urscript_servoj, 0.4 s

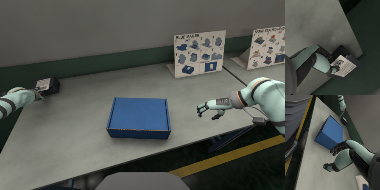R joints 13 57 1 121 119 -101 -3, 365 -276 1011, 0 0 -100, 34 94 0, 39, tips 13 13 104, 18 65 105, 3 65 105. L joints 43 67 -58 52 69 -25 -140, 600 630 926, 92 37 -9, 8 3 100, 11, tips 12 -23 105, 13 -56 105, 6 -36 63. Torso joints 315. Base. Head 0 45. Camera 103 1 1443, 66 0 -75, 0 -100 0
servoj([0.2264, 1.0000, 0.0131, 2.1134, 2.0844, -1.7712, -0.0479]) # right
rq_move(131) # right
set_thumb([0.013, 0.013, 0.104]) # right
set_index([0.018, 0.065, 0.105]) # right
set_middle([0.003, 0.065, 0.105]) # right
servoj([0.7564, 1.1663, -1.0118, 0.9064, 1.2042, -0.4281, -2.4396]) # left
rq_move(220) # left
set_thumb([0.012, -0.023, 0.105]) # left
set_index([0.013, -0.056, 0.105]) # left
set_middle([0.006, -0.036, 0.063]) # left
set_torso([0.315])
set_base([0.000, 0.000, 0.0000])
set_head([-0.0003, 0.7861])

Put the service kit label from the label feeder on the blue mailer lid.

rq_move(130) # right
servoj([0.7564, 1.1658, -1.0116, 0.9061, 1.2027, -0.4290, -2.4379]) # left
rq_move(248) # left
set_thumb([0.012, -0.030, 0.105]) # left
set_index([0.012, -0.051, 0.105]) # left
set_middle([0.005, -0.036, 0.063]) # left
set_base([0.000, 0.000, -0.0003])
